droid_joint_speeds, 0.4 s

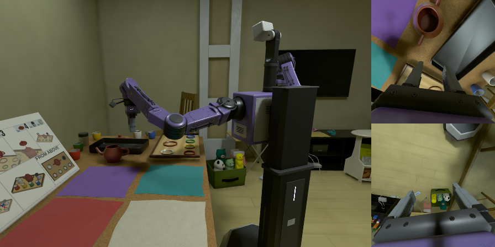R joints 151 0 -45 79 50 -97 -15, 474 -492 259, 0 0 -100, 0 100 0, 94. L joints 123 112 88 91 -28 -165 -38, 262 675 150, 1 -1 -100, 100 1 1, 49. Torso joints 675. Base. Camera -814 782 410, 91 -34 -22, -35 -94 -1

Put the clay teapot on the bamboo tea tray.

[0.00, 0.00, 0.00, 0.00, 0.00, 0.00, 0.00, 0.00, 0.11, 0.10, -0.03, -0.14, -0.22, 0.01, -0.67, 0.52, 0.000, 0.000, 0.000, 0.000]
